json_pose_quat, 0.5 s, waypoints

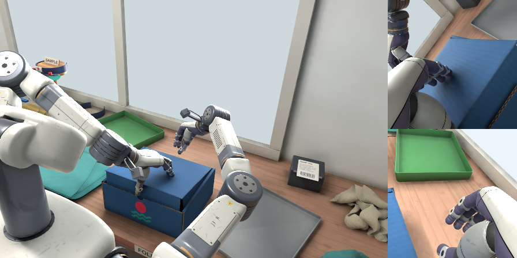R 680 43 120, -27 30 -91, 72 70 2, 31, tips 15 23 124, 21 69 126, 4 69 125, -12 69 121, -28 71 109. L 436 -8 143, 19 0 -98, -90 40 -17, 96, tips 14 11 123, 22 -107 124, 4 -107 125, -13 -107 121, -28 -103 103. Camera -184 -413 739, 80 37 -48, 45 -89 6
{"right": {"position": [0.680, 0.043, 0.120], "rotation": [0.188, -0.379, -0.902, -0.090], "gripper": 0.031, "thumb": [0.015, 0.023, 0.124], "index": [0.021, 0.069, 0.126], "middle": [0.004, 0.069, 0.125], "ring": [-0.012, 0.069, 0.121], "little": [-0.028, 0.071, 0.109]}, "left": {"position": [0.436, -0.008, 0.143], "rotation": [0.080, -0.544, 0.833, -0.050], "gripper": 0.096, "thumb": [0.014, 0.011, 0.123], "index": [0.022, -0.107, 0.124], "middle": [0.004, -0.107, 0.125], "ring": [-0.013, -0.107, 0.121], "little": [-0.028, -0.103, 0.103]}}

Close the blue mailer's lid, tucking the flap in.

{"right": {"position": [0.705, -0.060, 0.137], "rotation": [0.044, -0.457, -0.871, -0.178], "gripper": 0.027, "thumb": [0.015, 0.026, 0.124], "index": [0.021, 0.067, 0.125], "middle": [0.004, 0.068, 0.125], "ring": [-0.012, 0.068, 0.121], "little": [-0.028, 0.070, 0.109]}, "left": {"position": [0.434, -0.009, 0.134], "rotation": [0.021, -0.548, 0.836, -0.013], "thumb": [0.014, 0.012, 0.123], "index": [0.022, -0.104, 0.124], "middle": [0.004, -0.106, 0.125], "little": [-0.027, -0.104, 0.102]}}
